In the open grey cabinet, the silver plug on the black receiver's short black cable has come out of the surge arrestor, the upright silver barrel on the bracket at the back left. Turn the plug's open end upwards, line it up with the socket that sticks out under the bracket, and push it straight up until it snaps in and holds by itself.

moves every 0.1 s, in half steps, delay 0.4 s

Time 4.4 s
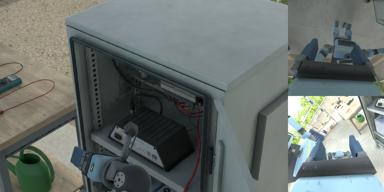C533 R462682473441522578572557538070e487716347 L364612551500600500573500432094e280612524

R511534573487524564500
R511530577486524562500
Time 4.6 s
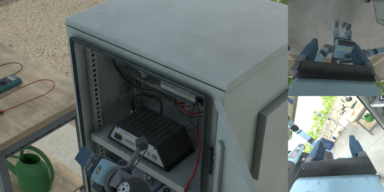C533 R462687478442512581561572533070e487720348 L364612551500600500573500432094e280612524

R512526579486524562500
R513522581485526561500
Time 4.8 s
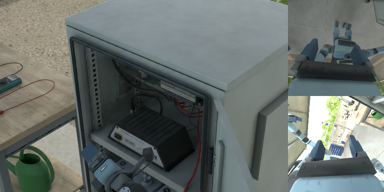C533 R463693487448500586539589523070e488723351 L364612552500600500573500432094e280612524

R511520581485526561500
R512518583485528561500
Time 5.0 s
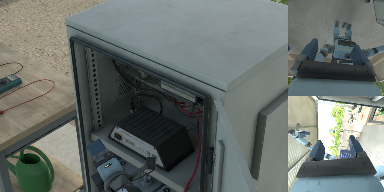C533 R464696494455494589523596517070e489724356 L364612552500600500573500432094e280612524

R514518582483528562500
R514514584483528562500
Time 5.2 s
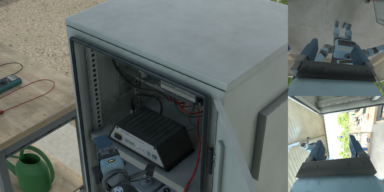C533 R466700505468489594494599509070e491724362 L364612552500600500573500432094e280612524

R513514585485530561500
R511512586485530561500
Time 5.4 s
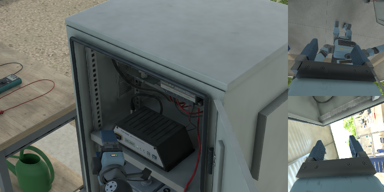C533 R467703514480489597471596505070e493719369 L364612552500600500573500432094e280612524

R512510588484530559500
R510508589484530559500
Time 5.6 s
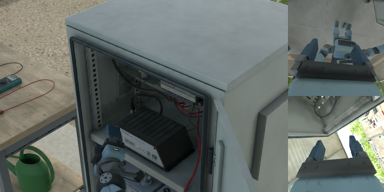C533 R468705523493492599449586504070e495712378 L364612552500600500573500432094e280612524

R509508587485530561500
R509506587485530561500
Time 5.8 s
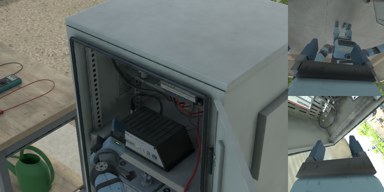C533 R470707533506498600431572506070e496707388 L364612552500600500573500432094e280612524

R507504588484532559500
R505502589484532559500
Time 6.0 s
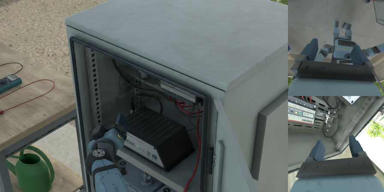C533 R471708542517507598417555511070e495704399 L364612552500600500573500432094e280612524

R505502589486532558500e455478604
R505500589486534558500
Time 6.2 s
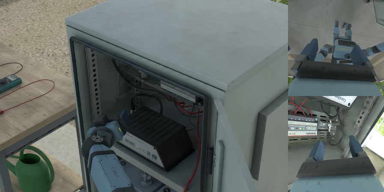C533 R472710552525517595408535518070e493701410 L364612552500600500573500432094e280612524

R504498585485534556500
R501496571489528546500
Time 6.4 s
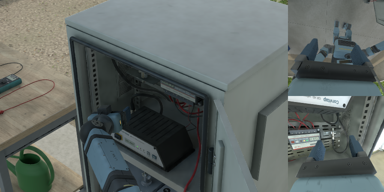C533 R473711562531530590405515528070e490699422 L364612552500600500573500432094e280612524

R500496551493520532500
R502494526497510517500
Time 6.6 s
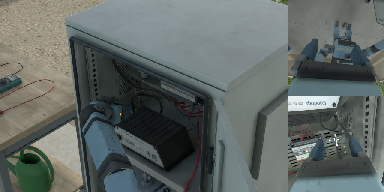C533 R474712571534543584408496540070e485697433 L364612552500600500573500432094e280612524

hold
hold
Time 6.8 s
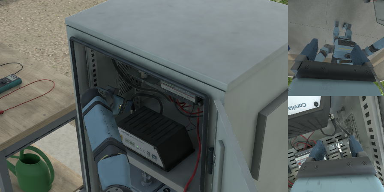C533 R474712578534552578415483549070e478696445 L364612552500600500573500432094e280612524

hold
hold
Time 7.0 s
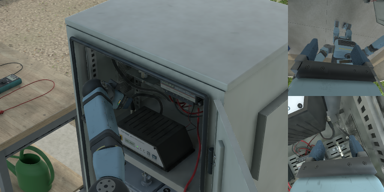C533 R474713585533560573423473557070e473697452 L364612552500600500573500432094e280612524

hold
R505516520507500496506
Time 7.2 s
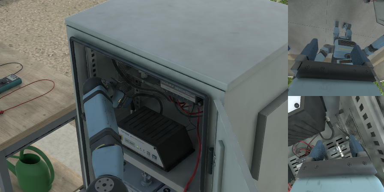C533 R474712585533561573423473558070e472697453 L364612552500600500573500432094e280612524

R512530539514500493509
R514536547514502493500e481524525
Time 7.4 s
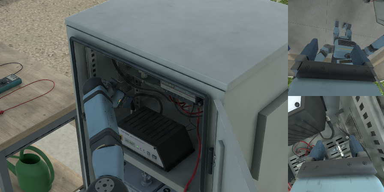C533 R474712585533560573423473557070e472697453 L364612551500600500573500432094e280612524

R514534547513502494500e477518527
R513534545511500495500
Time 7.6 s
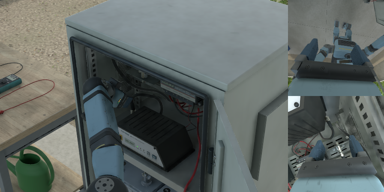C533 R474712586533559573423472557070e472697453 L364612552500600500573500432094e280612524

R515532544507500496500
R517532543504500498500
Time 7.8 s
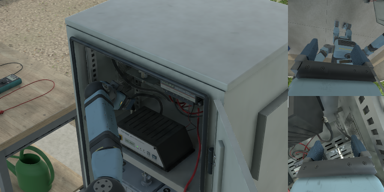C533 R475715589534556576422472556079e471700456 L363612551500600500573500432094e280612524

R516530541504500498500
R507526528
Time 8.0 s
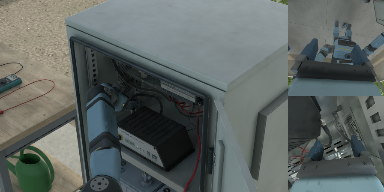C533 R477719595536551578422471555079e468702459 L364612552500600500573500432094e280612524

R497518512502500499476
R494504501505500496500
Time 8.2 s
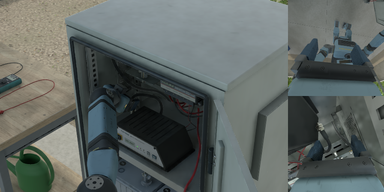C533 R479724601537548580421470554079e465705463 L364612552500600500573500432094e280612524

R492494493508498494460
R493492490507498492475
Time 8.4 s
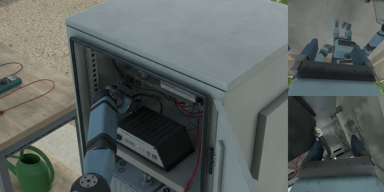C533 R480726604537547580421470554079e460708467 L364612552500600500573500432094e280612524

R494492492507498492500
hold
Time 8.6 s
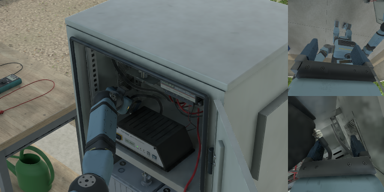C533 R480729606537546581421470554065e459709469 L364612552500600500573500432094e280612524

hold
hold
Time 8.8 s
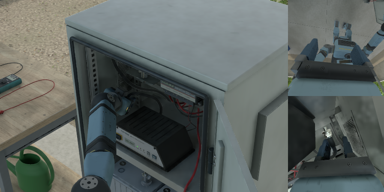C533 R479728605538542582420471552031e460709467 L364612552500600500573500432094e280612524

R497500499500500500484
hold
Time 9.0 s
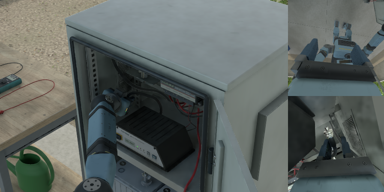C533 R479727604538539584419472551031e462709466 L364612551500600500573500432094e280612524

hold
R498498501500500500497
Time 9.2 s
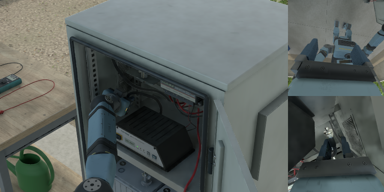C533 R479727604538539584419472551031e462709466 L364612552500600500573500432094e280612524

hold
R498500501500500500493
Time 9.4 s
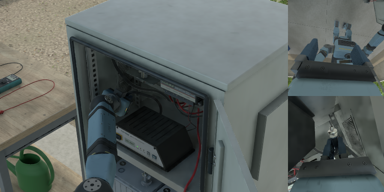C533 R479727604539539584419472551015e462709466 L364612552500600500573500432094e280612524

R498500501501500502493
Re499492503
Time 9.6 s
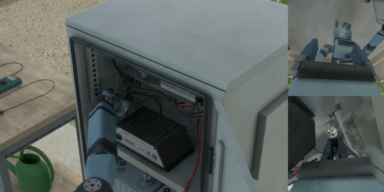C533 R479727604539539584419472551015e463709466 L364612551500600500573500432094e280612524

hold
hold
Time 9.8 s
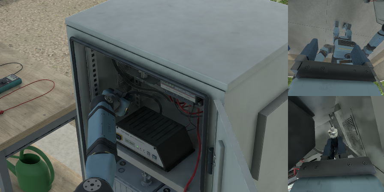C533 R479727604539539583419472551014e462709466 L364612552500600500573500432094e280612524

hold
R500500500500500500500
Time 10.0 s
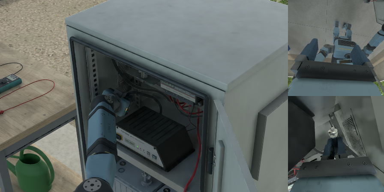C533 R479727604539539584419471551014e462709466 L364612552500600500573500432094e280612524

hold
hold
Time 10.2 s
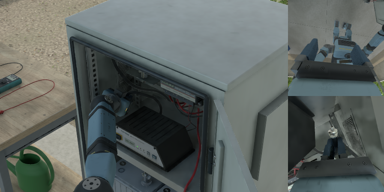C533 R479727604539539584419471551014e462708466 L364612552500600500573500432094e280613524

hold
hold
hold
R498500501500500500510
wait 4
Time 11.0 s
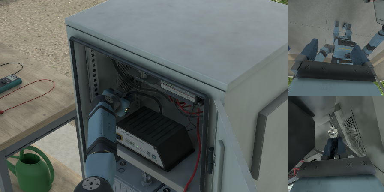C533 R479727604539539584419472551014e462708466 L364612552500600500573500432094e280613524

R497498499501500502490
hold
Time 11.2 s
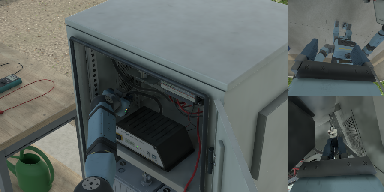C533 R479727604539539584419472551024e462708466 L364612552500600500573500432094e280613524

R498500501500500500500
R498500501
hold
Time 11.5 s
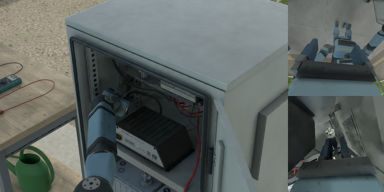C533 R479727604539539584419472551024e462708466 L364612552500600500573500432094e280613524

hold
R503494496496502497500
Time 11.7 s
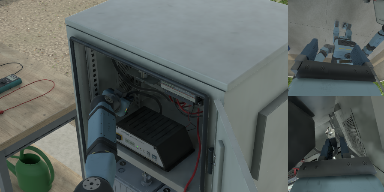C533 R479727604539539584419471551015e462708466 L364612552500600500573500432094e280613524

R510488493493506495500
R513484491492508493500
R513482491487508491500
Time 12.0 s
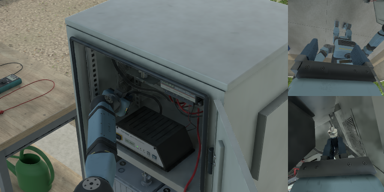C533 R479727604539539584419472551015e462708466 L364612552500600500573500432094e280613524

R518480491476510487500
R522478491464510482500
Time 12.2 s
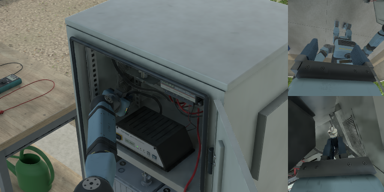C533 R479727604540539583419473552015e462708466 L364612552500600500573500432094e280613524

R521480492455506480500
R517482494453498481500
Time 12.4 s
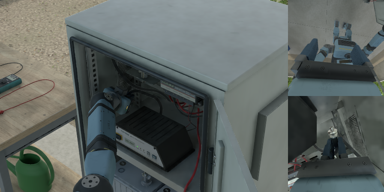C533 R481725603543541580420477555015e462706466 L364612552500600500573500432094e280613524

R512488492455488477500
R511490490462480472500
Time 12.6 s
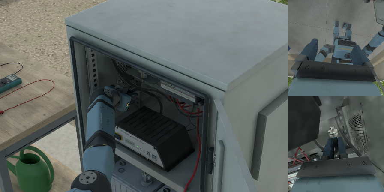C533 R483723602548545575421486560015e460703467 L364612552500600500573500432094e280613524

R512490488467474469500
R509492487470470470500e511482490
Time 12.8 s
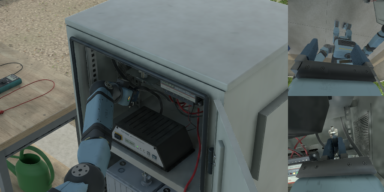C533 R485722601553551568422497562015e455700471 L364612552500600500573500432094e280613524

R505494488472468469500
R504494489475466468500
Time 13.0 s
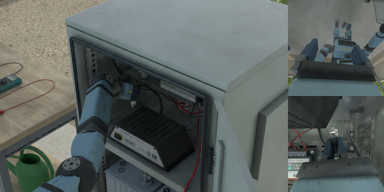C533 R487720601556559558420519557016e451699474 L364612552500600500573500432094e280613524

R502494490480464468500
R500492491482462467500
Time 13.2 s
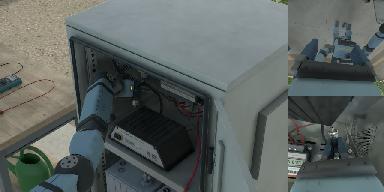C533 R489720599557560556418534546016e451698474 L364612552500600500573500432094e280613524

R499494494486462467500
R496494495490462465500
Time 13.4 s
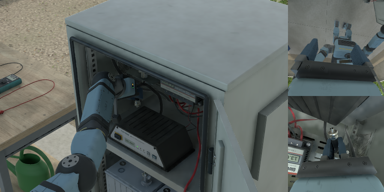C533 R490719598557560556418548532016e452696473 L364612552500600500573500432094e280613524

R493494499495462462500e529486468
R491492500498464463500
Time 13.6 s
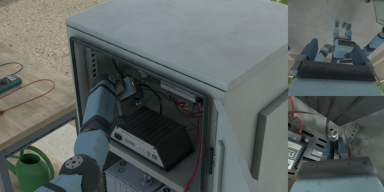C533 R490719597556558559422560516016e456695470 L364612552500600500573500432094e280613524

R493492499502468468500
R493492499505472473500
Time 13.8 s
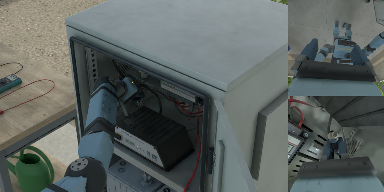C533 R490719596555555562427568505016e459694467 L364612552500600500573500432094e280613524

R493494499504480480500
R496496500504486485485
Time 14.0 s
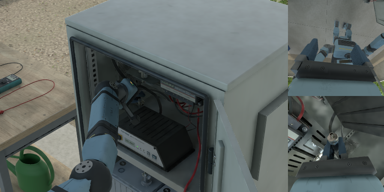C533 R490719596553550568437577493016e462693464 L364612552500600500573500432094e280613524

hold
hold
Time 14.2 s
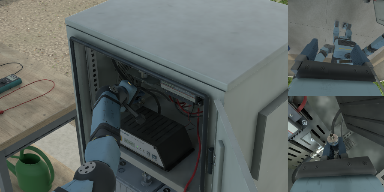C533 R490718596550542576452586484015e465692461 L364612552500600500573500432094e280613524

R496496500
hold
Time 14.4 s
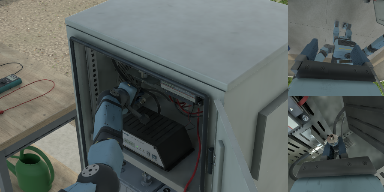C533 R489718596547537580459589482015e467692459 L364612552500600500573500432094e280613524

hold
R496498502495496494500
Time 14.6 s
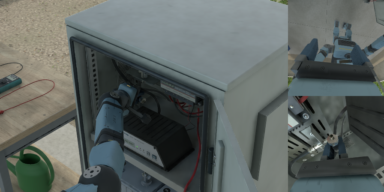C533 R489718596546534582464592482014e468693458 L364612552500600500573500432094e280613524

R496500502488494486500
R495500504484492481500
R495500504481490478500
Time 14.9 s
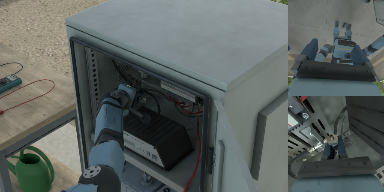C533 R489718596546534582464592482014e468693458 L364612552500600500573500432094e280613524

R496504506475488472500
R497506508470486466500e474478519
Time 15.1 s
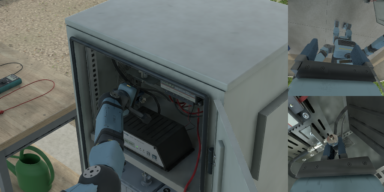C533 R489718596546535582466592480014e467692458 L364612552500600500573500432094e280613524

R498508510468484462500
R498508510469482459500
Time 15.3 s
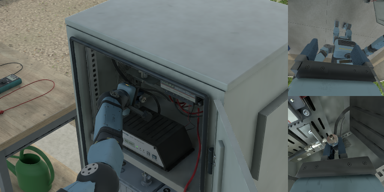C533 R489718596546536581472593476014e466691459 L364612552500600500573500432094e280613524

R500508509470480461500
R503510510470480461500
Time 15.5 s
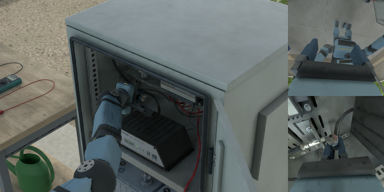C533 R489719597546538580485592465014e464689461 L364612552500600500573500432094e280613524

R503510510472480460500
R503512510474480460500e479496517
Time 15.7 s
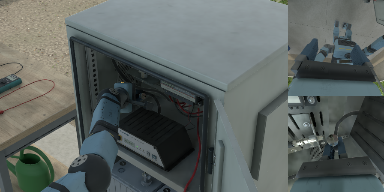C533 R489720598548541578500589453014e461687463 L364612552500600500573500432094e280613524

R503512510474480460500
R505512511471480459500
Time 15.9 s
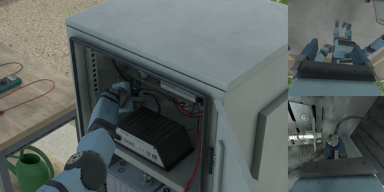C533 R489721599548542577517581445014e459687465 L364612552500600500573500432094e280613524

R509514513471480459500
R514514515474480461500e488530517
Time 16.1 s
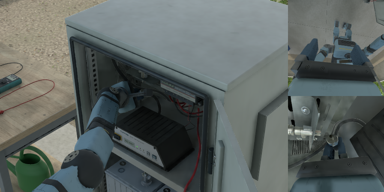C533 R489722601549543576533571439014e457687467 L364612552500600500573500432094e280613524

R517510516482484467500e490534516
R520508517489490472500
